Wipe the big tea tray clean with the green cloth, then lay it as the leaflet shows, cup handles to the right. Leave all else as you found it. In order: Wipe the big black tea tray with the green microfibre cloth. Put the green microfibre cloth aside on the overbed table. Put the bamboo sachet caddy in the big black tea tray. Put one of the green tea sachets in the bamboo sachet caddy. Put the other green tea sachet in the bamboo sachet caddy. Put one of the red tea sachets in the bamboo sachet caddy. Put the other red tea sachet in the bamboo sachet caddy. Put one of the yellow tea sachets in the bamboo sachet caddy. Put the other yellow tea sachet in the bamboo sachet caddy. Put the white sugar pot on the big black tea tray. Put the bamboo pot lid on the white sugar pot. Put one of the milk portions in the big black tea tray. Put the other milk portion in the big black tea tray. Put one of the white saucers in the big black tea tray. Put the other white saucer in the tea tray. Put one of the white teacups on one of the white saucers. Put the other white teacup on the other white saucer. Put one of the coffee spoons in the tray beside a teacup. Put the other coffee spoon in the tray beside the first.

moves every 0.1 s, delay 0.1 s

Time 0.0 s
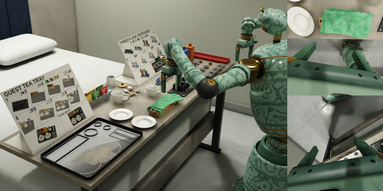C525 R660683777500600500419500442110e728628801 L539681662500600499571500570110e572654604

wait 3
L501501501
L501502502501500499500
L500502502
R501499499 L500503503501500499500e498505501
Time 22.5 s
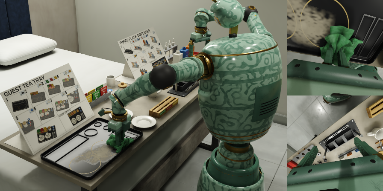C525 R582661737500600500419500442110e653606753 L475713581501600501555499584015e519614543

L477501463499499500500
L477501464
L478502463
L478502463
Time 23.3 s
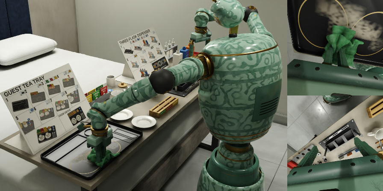C525 R582661737500600500419500442110e653606753 L456713553501600501555498584015e516620544

L474502484
L481502507
L492502525499499501500
L506502534
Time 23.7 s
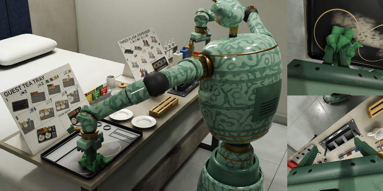C525 R582661736500600500419500442110e653606753 L449714553501600499554500584015e511622547

L517502537
L522501538
L522500536
L522501535
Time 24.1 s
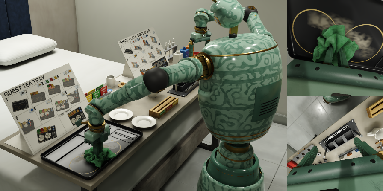C525 R582661736500600500419500442110e653606753 L457714568500600499554501584015e513618547

L522501535
L522501536
L522501536
L523502536
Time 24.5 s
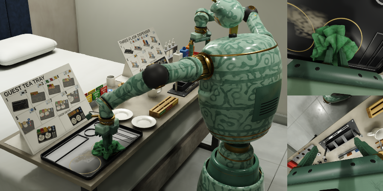C525 R582661736500600500419500442110e653606753 L466714582500600499554501584015e512615548

L519502536
L510501537
L498502529
L483502509
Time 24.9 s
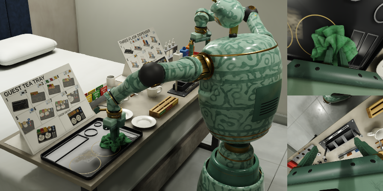C525 R582661736500600500419500442110e653606753 L471715595501600499555501584015e507616551

L474502489
L472502475
L475501468
L476500463
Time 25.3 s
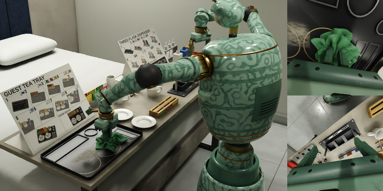C525 R582661737500600500419500442110e653606753 L461715588501600501555499584015e506617552

L477501462
L478501463
L478501464
L477501464
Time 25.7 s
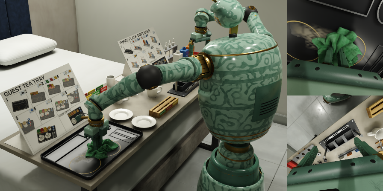C525 R582661737500600500419500442110e653606753 L451715573501600501554499584015e506619552

L477502463
L478502463
L478502463
L477502463
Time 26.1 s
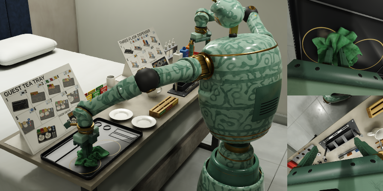C525 R582661737500600500419500442110e653606753 L442715559501600501554498584015e503624554

L475502467
L471502477
L474502494
L487503515
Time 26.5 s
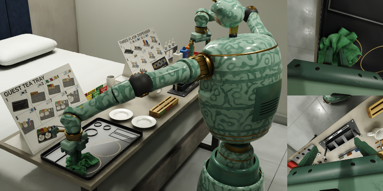C525 R582661737500600500419500442110e653606753 L432716550502600500554499584015e496631561

L501503531
L512502537
L519502539
L522503538
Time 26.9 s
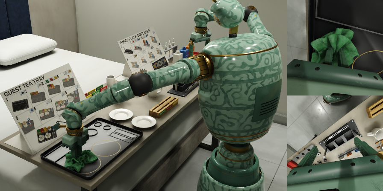C525 R582661736500600500419500442110e653606753 L435716562500600499554501584015e499627557

L523503538
L523503538
L524503539
L524503539
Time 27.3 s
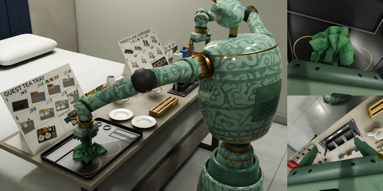C525 R582661736500600500419500442110e653606753 L444716577500600499554501584015e502622555

L524503539
L524503538
L522503536
L519503531
